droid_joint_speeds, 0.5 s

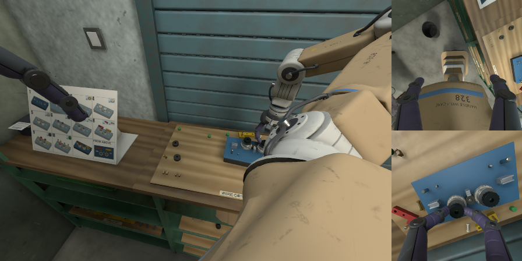R joints 37 125 -70 114 -54 14 93, 109 -612 90, 0 0 -100, 100 -5 0, 22, tips 0 -19 146, 0 19 146. L joints 166 -19 -131 64 -2 92 -40, 280 -46 437, 0 0 -100, 0 -100 0, 126, tips 0 75 146, 0 -74 147. Torso joints 516. Base. Head -54 40. Camera 67 -73 545, 44 -62 -65, -81 -58 0

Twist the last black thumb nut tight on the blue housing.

[0.11, -0.03, -0.01, -0.01, -0.10, -0.02, 1.10, 0.78, 0.000, -0.032, 0.010, 0.000, 0.043, 0.014, 0.00, 0.00, 0.00, 0.00, 0.00, 0.00, 0.00, 0.00, 0.000, 0.000, 0.000, 0.000, 0.000, 0.000, 0.000, 0.000, 0.000, 0.000, 0.00, 0.00]
